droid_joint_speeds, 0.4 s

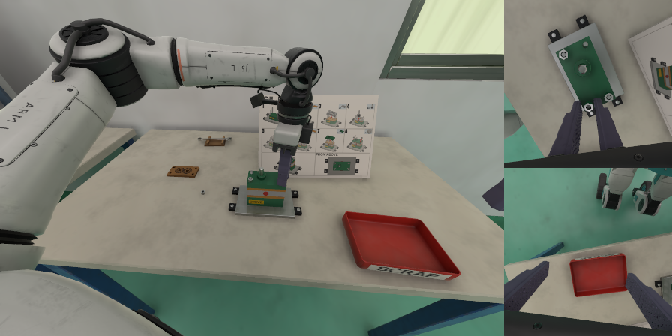R joints 145 47 -116 96 -52 103 -135, 400 -259 273, 0 1 -100, 0 100 1, 128. L joints 115 22 -107 83 -66 86 150, 497 94 125, 0 0 -100, 100 5 0, 21. Torso joints 299. Base. Head 24 38. Camera 149 35 430, 72 32 -62, 40 -92 0

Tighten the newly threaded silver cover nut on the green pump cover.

[0.00, 0.00, 0.00, 0.00, 0.00, 0.00, 0.00, 0.00, 0.00, 0.00, 0.00, 0.00, 0.00, 0.00, 0.01, 1.00, 0.000, 0.000, 0.000, 0.000, 0.00, 0.00]
